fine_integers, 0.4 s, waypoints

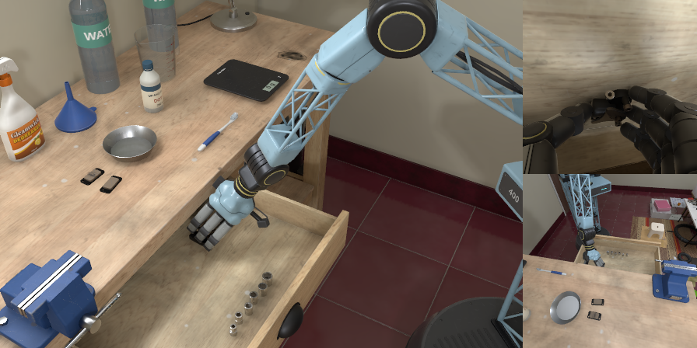R 802 -344 752, 49 -21 -85, 65 73 19, 46, tips 0 -36 175, 30 35 178, 0 33 178, -30 27 177. Camera 935 712 1823, -19 -74 -64, -97 25 0
80216,-34381,75213,9842,23861,-118,4592,0,-3648,17542,3034,3459,17769,0,3274,17807,-3034,2746,17718

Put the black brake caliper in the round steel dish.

77972,-32080,75096,9833,23867,-86,3067,0,-2922,17442,3034,2919,17760,0,2575,17707,-3034,2728,17724
